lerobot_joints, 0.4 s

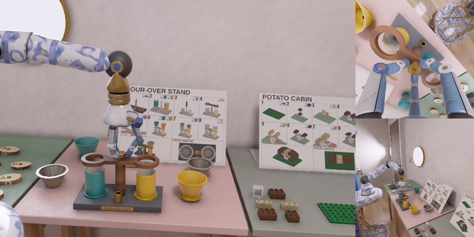R joints -20 64 -88 107 66 80 173, 423 -252 159, 0 -3 -100, -22 98 -3, 27, tips 0 -21 146, 17 10 146, -21 11 147. Torso joints 541. Base. Camera -418 -408 537, 95 0 -30, 1 -100 5
{"j1.pos": -20.4, "j2.pos": 64.4, "j3.pos": -88.1, "j4.pos": 107.1, "j5.pos": 65.8, "j6.pos": 79.5, "j7.pos": 173.2, "grip.pos": 19, "thumb_x.pos": 0.0, "thumb_y.pos": -21.2, "thumb_z.pos": 145.6, "index_x.pos": 16.7, "index_y.pos": 10.2, "index_z.pos": 145.9, "middle_x.pos": -20.7, "middle_y.pos": 11.4, "middle_z.pos": 147.1, "t1.pos": 540.8, "forward.pos": 0.0, "left.pos": 0.0, "turn_left.pos": 0.0}

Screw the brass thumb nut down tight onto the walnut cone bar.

{"j1.pos": -20.2, "j2.pos": 64.5, "j3.pos": -87.9, "j4.pos": 107.1, "j5.pos": 65.8, "j6.pos": 79.5, "j7.pos": 172.9, "grip.pos": 25, "thumb_x.pos": 0.0, "thumb_y.pos": -25.3, "thumb_z.pos": 145.9, "index_x.pos": 20.3, "index_y.pos": 12.8, "index_z.pos": 145.9, "middle_x.pos": -24.3, "middle_y.pos": 12.6, "middle_z.pos": 146.1, "t1.pos": 540.8, "forward.pos": 0.2, "left.pos": 0.3, "turn_left.pos": 0.0}
